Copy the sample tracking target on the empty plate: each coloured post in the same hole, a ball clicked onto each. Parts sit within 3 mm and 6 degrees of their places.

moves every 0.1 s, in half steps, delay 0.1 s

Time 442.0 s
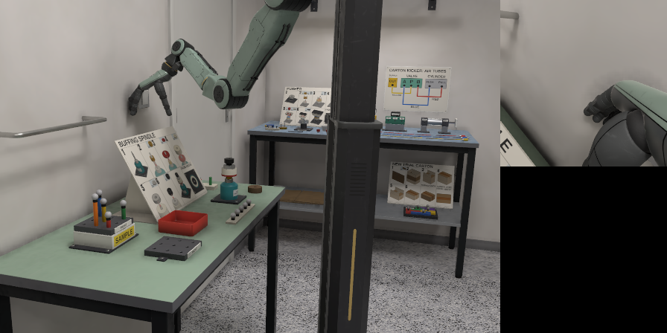C512 R404550730500600500400500501115t519487648i527625649m505626650r484626645e482528673

hold
Rm500498500
Ri497500500m500477498r500488501
Ri495500500m501448482r500451492
Ri493500499m502436455r502430465
Rm502454450r503441438
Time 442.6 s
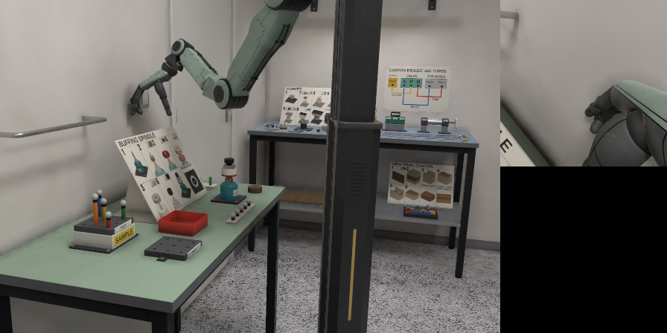C512 R404550730500600500400500501086t519487648i521622649m506562618r484562624e482528673

Rm502480465r504473445
Rm501496486
Rm500498492r500500491
Ri500501500m500500494
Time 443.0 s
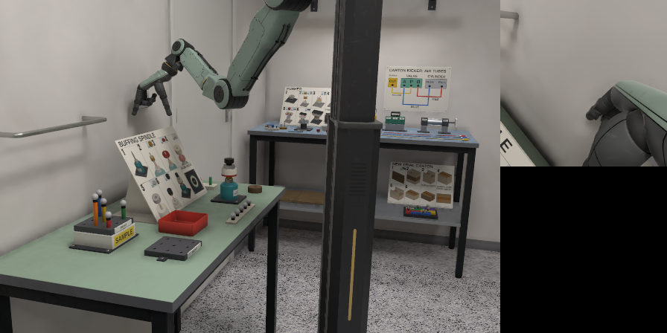C512 R404550730500600500400500501080t520487647i520621650m508552592r487549580e482528673

R505494496503498499500t500503501i500497500
R512486493506496499500t500507501i500494500
R516480491507494500500t500510501i500491500
R517480489509494501500t500511500i500490500
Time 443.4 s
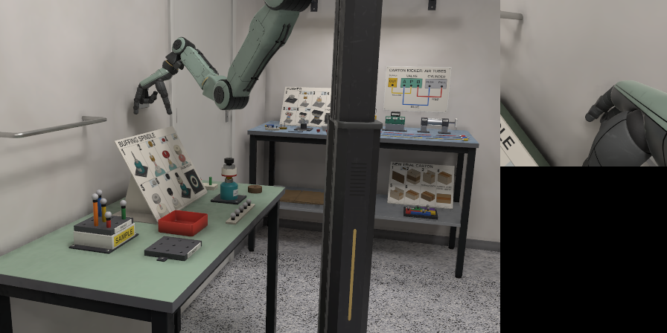C512 R406547729500600504400500499070t520494649i520614650m508553590r487548580e483529672

R517482489509494501500t500510500i500490500
R517484489507494500500t500510500i500490500
R517484489508494498500t500511500i500490500
R514486490510494499500t500511500i500489500
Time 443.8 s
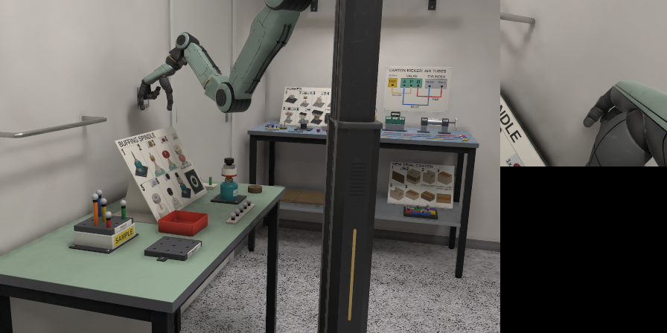C512 R410543727499599512400500494048t520509649i520599650m508553590r487548580e485531670

R514486490509492501500t500511500i500489500
R517486489507492500500t500510500i500489500
R516486491507494500500t500510500i500489500
R516488491507494500500t499510500i500489500
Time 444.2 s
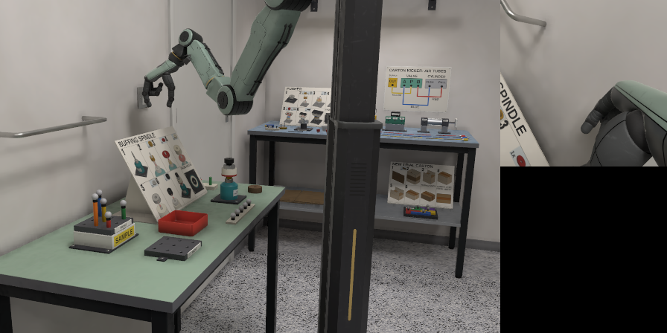C512 R413540725498598518401500489031t520520649i520587650m508553589r487548580e486533668

R516490491507494500500t500510500i500495500
R514488490509494501500t500510500i500495500
R514488490509494501500t501502499i501495499
R514490490509494501500t501512497i502482496m500500497r500500497
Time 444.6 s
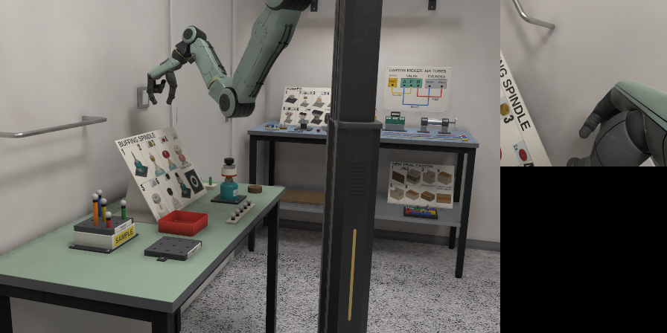C512 R416538723496597524401500484016t520531649i520579650m508553589r487548580e488535667

R513490492509494501500t500501500i500498500m500500501r499500500
R513490492509494501500t499501501m500500501r500500501
R513490492507494500500t500499501i500503501r500500501
R513492492506494502500t501513496i502488496m500500497r500500498
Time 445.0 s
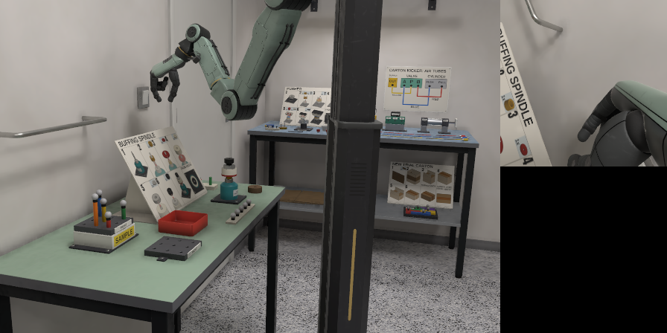C512 R419535722494595530402500480012t520533649i521575650m508553590r487548580e490537665

R512490493508494503500t500501500i500502500m500499500r500500501
R514490493509494501500m500500501r500500501
R513490492509496501500
R513492492508496503500
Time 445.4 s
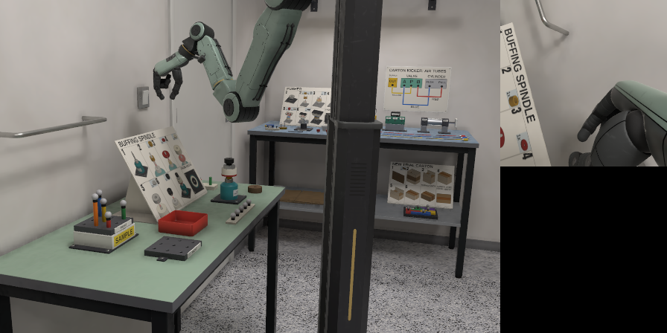C512 R422533720491593536403500476010t519535648i521576650m508553590r486548580e492538663

R513490492511494502500
R513490492511494502500
R513490492508496503500
R514490493508496503500
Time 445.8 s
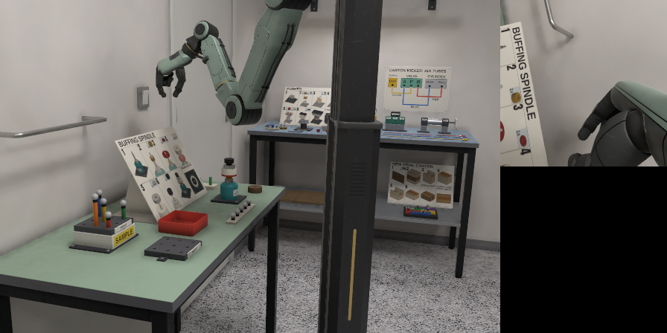C512 R424531719487590542404500472011t519535649i521577650m508553590r486548580e494540661

R514490493511496502500
R513490492511498502500
R513490492508498503500
R513490492508496503500
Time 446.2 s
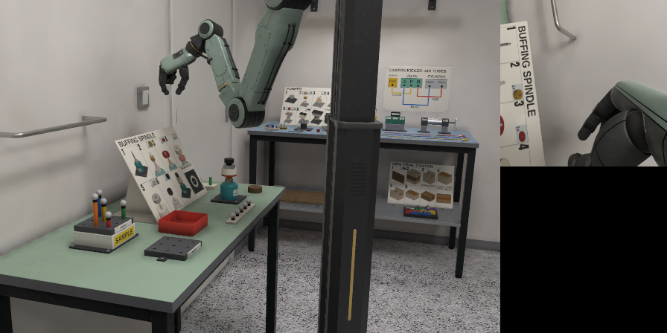C512 R427528717484586549405500470011t519535649i521577650m508553590r486548580e496542658

R514490493511496502500
R516490491511496502500
R510492492506498502500
hold
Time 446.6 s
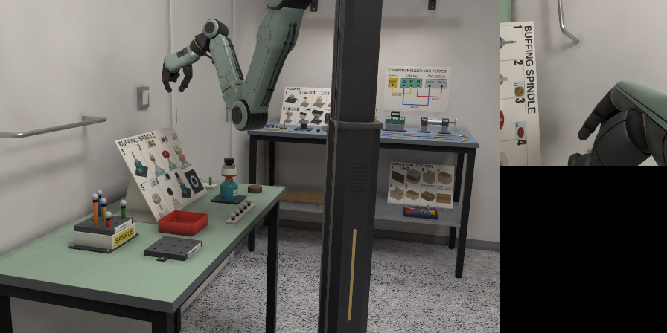C512 R430526716481582554406500467011t519535649i521577650m508553590r486548580e498544656

R500498500
R499500502500500500500
hold
hold
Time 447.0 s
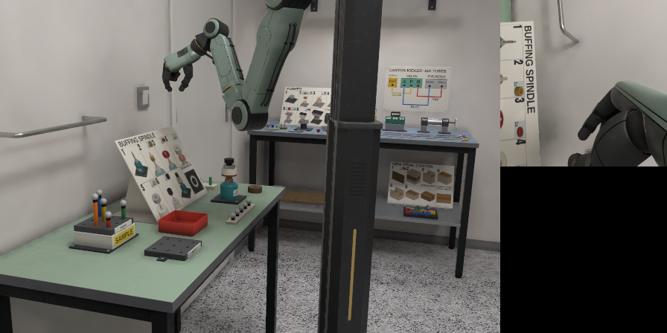C512 R430526716481582554406500467011t519535649i521577650m508553590r486548580e498544656

R501500498 B500500502
B500500508
B500500516
B500500524
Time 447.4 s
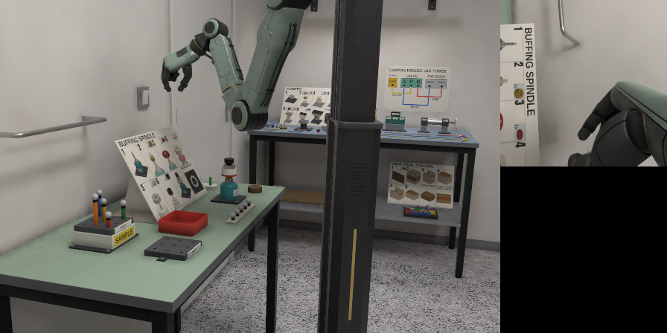C512 R428526713480582553406500465011t519535649i521577650m508553590r486548580e498544655

B500500531
R499498497 B500500538
B500500544
R498500499 B500500550
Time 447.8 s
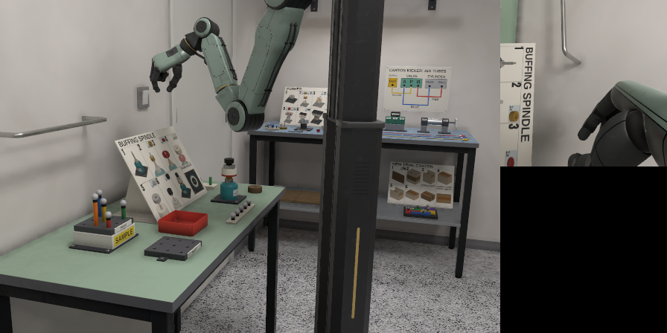C512 R416526697473582550412500453011t519535649i521577650m508553590r486548580e494544649

B500500555
R499500497 B500500558
B500500561
B500500564
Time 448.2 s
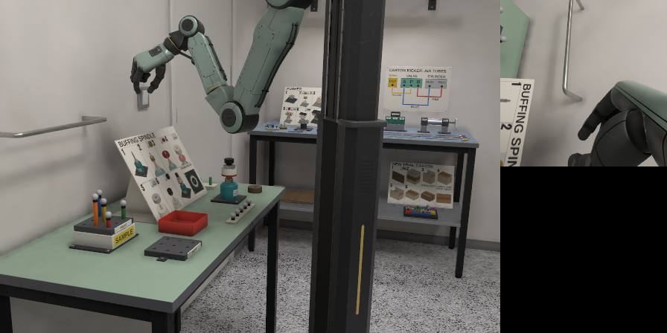C512 R404526672465582545422500438011t519535649i521577650m508553590r486548580e489544640

B500500566
B500500567
B500500566
B500500564
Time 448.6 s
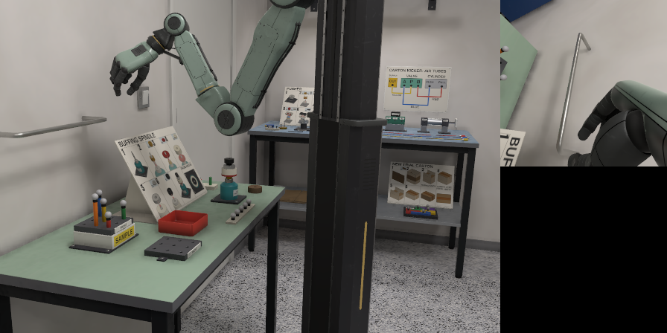C512 R397526646457582538434500425011t519535649i521577650m508553590r486548580e486544628

B500500562
B500500559
B500500554
B500500550
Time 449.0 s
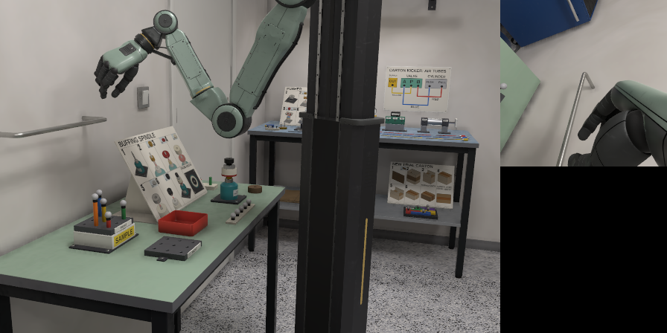C512 R395526619451582529449500414011t519535649i521577650m508553590r486548580e486544618

B500500544
B500500538
R499500502 B500500531
B500500524
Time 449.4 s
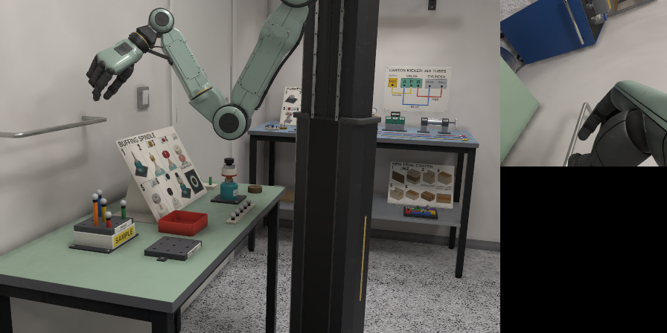C512 R396526601448582523460500408011t519535649i521577650m508553590r486548580e486544611

R501500503 B500500516
R501500503 B500500509
B498500503
B492500500
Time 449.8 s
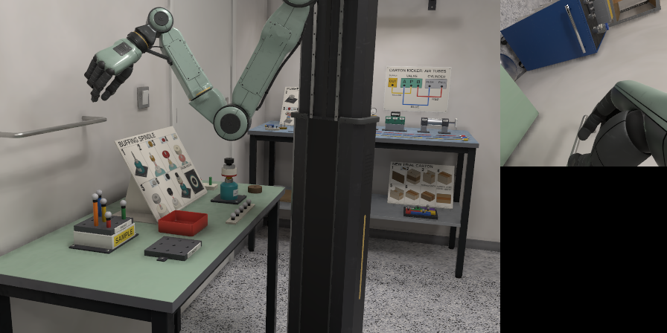C512 R397526596447582521463500407011t519535649i521577650m508553590r486548580e487544609

B484500499
B476500499
B469500499
B462500500
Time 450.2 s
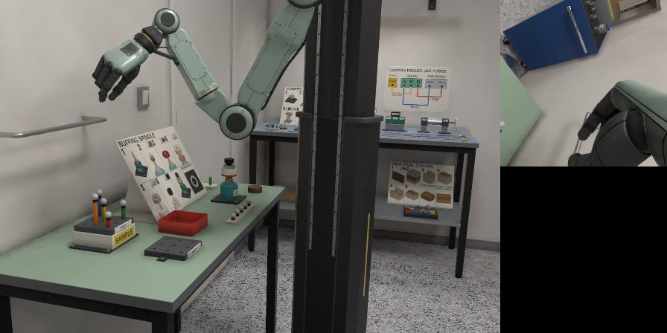C512 R404526606447582522463500407011t519535649i521577650m508553590r486548580e493544616

B455500500
B449500500
B445500500
B442500501
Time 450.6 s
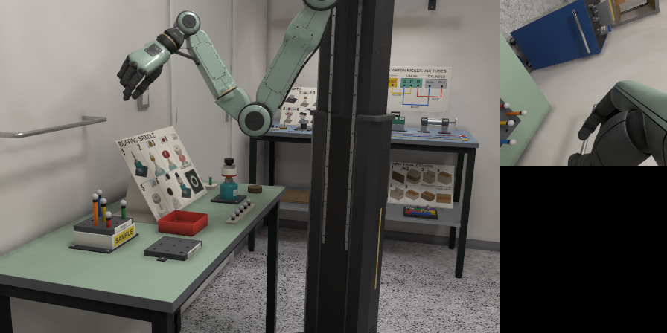C512 R418526620447582522463500407011t519535649i521577650m508553590r486548580e508544633

B440500501
B439500501
B439500500
B440500500
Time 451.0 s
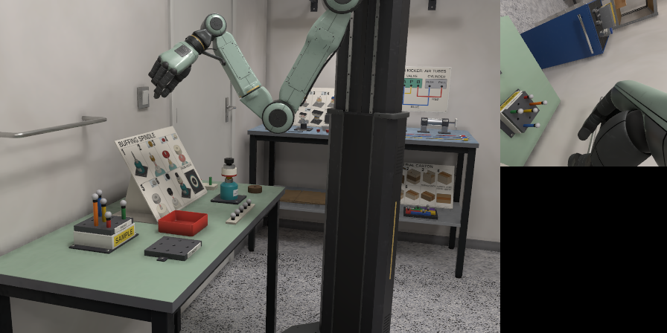C512 R438526643447582521463500407011t519535649i521577650m508553590r486548580e526544653

B442500500
B446500500
B451500500
B456500501
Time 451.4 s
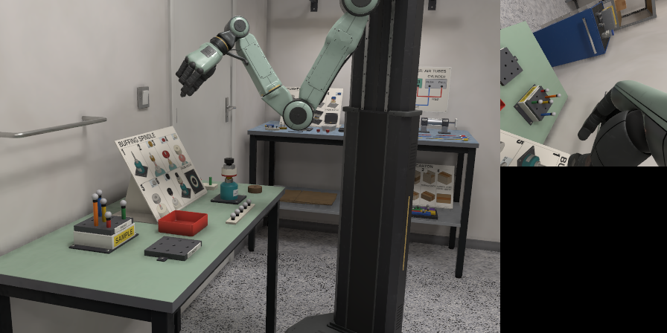C512 R452526659447582521463500407011t519535649i521577650m508553590r486548580e542544671

B462500501
B469500500
B477500500
B485500500
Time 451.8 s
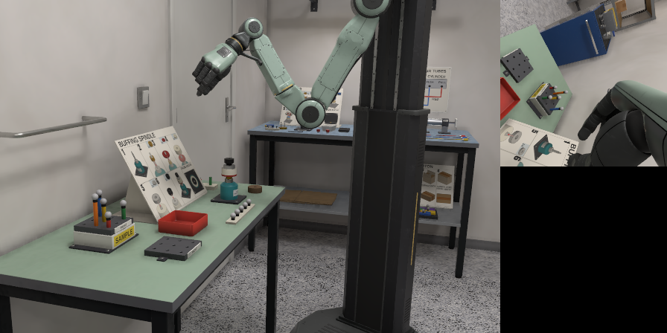C512 R462526669447582521463500407011t519535649i521577650m508553590r486548580e551544681

hold
B499500496
B500500488
B500500478
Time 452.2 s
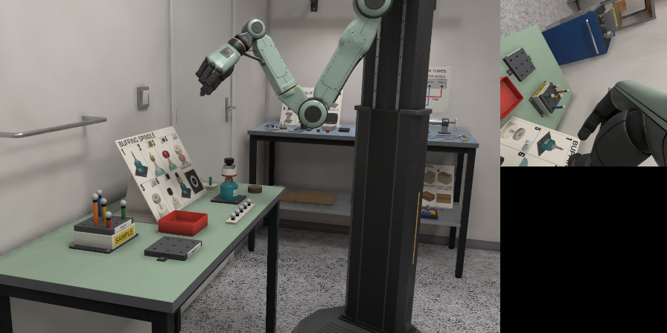C512 R462526672447582522462500408011t519535649i521577650m508553590r486548580e552544683

R501498506 B500500468
B500500460
R501500503 B500500453
B500500447
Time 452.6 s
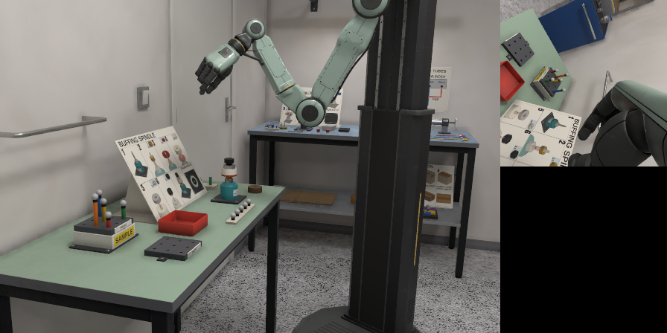C512 R461526693451582529449500414011t519535649i521577650m508553590r486548580e551544690

R500500500 B500500442
B500500439
B500500437
B500500437
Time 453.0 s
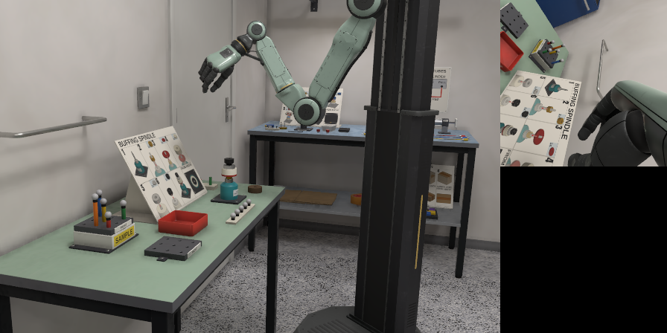C512 R463526718456582537436500423011t519535649i521577650m508553590r486548580e552544701

B500500439
B500500441
B500500445
B500500452
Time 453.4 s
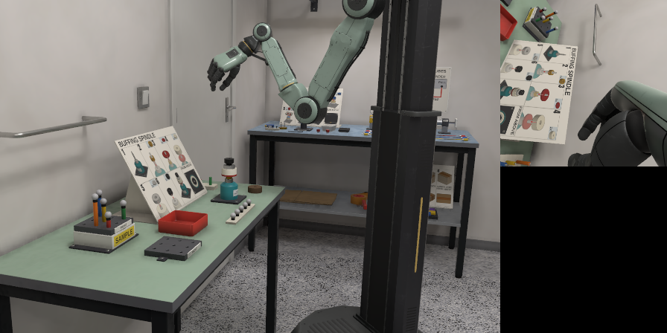C512 R469526744464582544423500436011t519535649i521577650m508553590r486548580e554544712

B500500459
B500500467
R499500497 B500500475
B500500485
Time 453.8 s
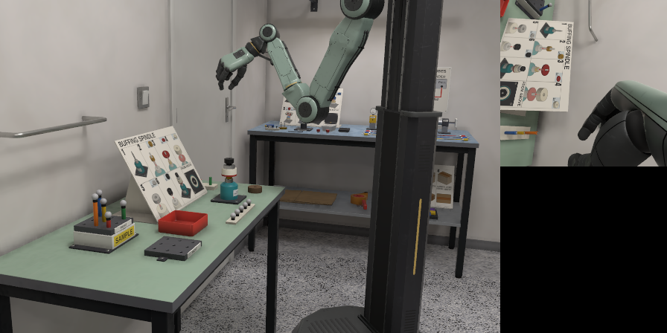C512 R476526759469582548416500445011t519535649i521577650m508553590r486548580e557544718

R498500496
hold
hold
hold
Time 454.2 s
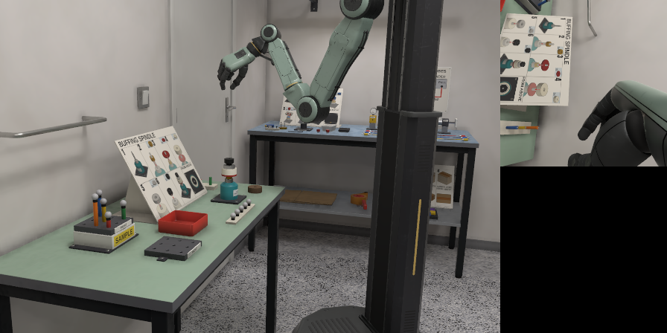C512 R476526760469582548416500446011t519535649i521577650m508553590r486548580e557544718

hold
hold
R500504500
R500518500e500518500
R500534500e499536502
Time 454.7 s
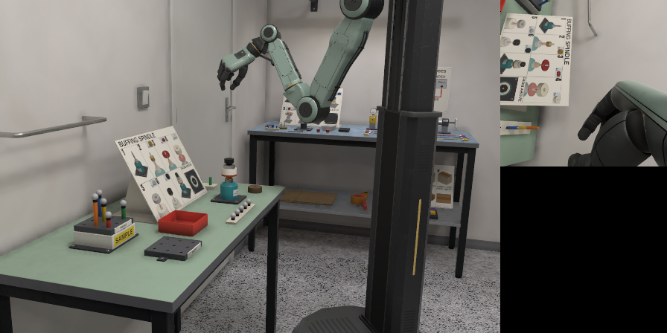C512 R476528760469582548416500445011t519535649i521577650m508553590r486548580e557545718

R500546500e501544498
R500550500e506544494
R500546500e505542496
R501540498e501540498
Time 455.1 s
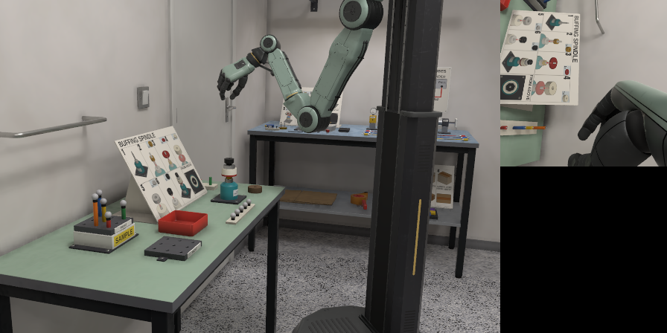C512 R476539760469582548416500445011t519535649i521577650m508553590r486548580e558555717

R501538498e500540500
R500538500e499540502
R500532500e494538506
R500520500e491528506
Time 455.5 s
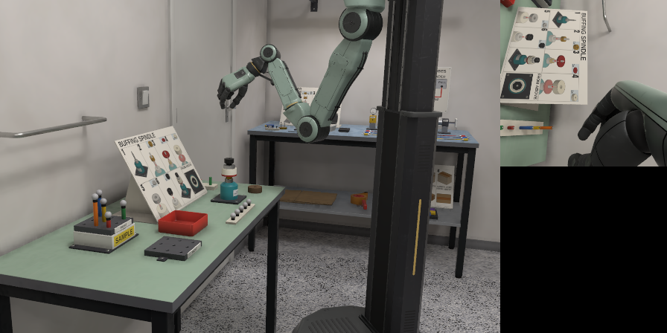C512 R476547759469582548416500446011t519535649i521577650m508553590r486548580e557564717

hold
hold
hold
hold
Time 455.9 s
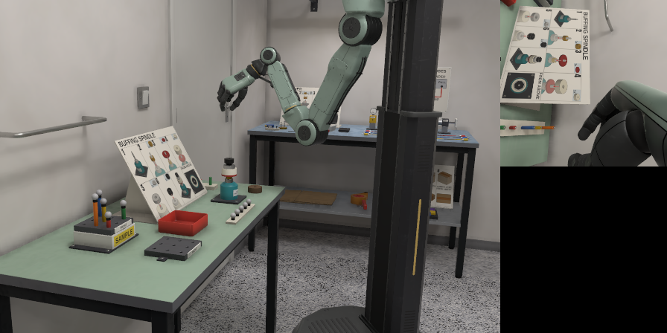C512 R476547759469582548416500445011t519535649i521577650m508553590r486548580e557565718

R500500500
R487506506500496500500
R461516515500492500500
R439528527502488501500
